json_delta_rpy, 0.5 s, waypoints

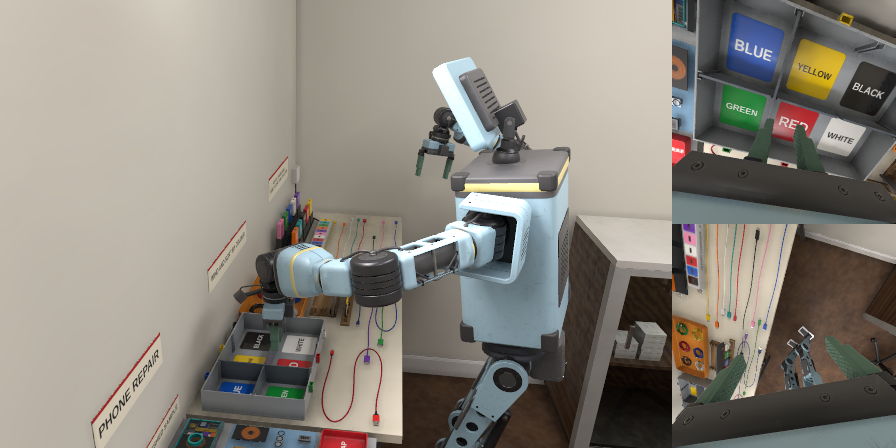R 345 -432 341, 9 15 -98, -63 -76 -17, 110. L 436 477 111, 0 0 -100, 43 -90 0, 29. Base. Camera -210 1465 872, 42 -84 -35, -89 -45 3

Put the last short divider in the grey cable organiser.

{"right": {"position": {"x": 0.5, "y": -0.1, "z": -0.3}}, "left": {"position": {"x": 19.9, "y": -152.7, "z": 17.6}, "rotation": {"roll": -0.1, "pitch": 0.0, "yaw": 28.4}, "grip": 0.34}, "base": {"forward": 0.1, "left": 0.0, "turn_left": 0.0}}
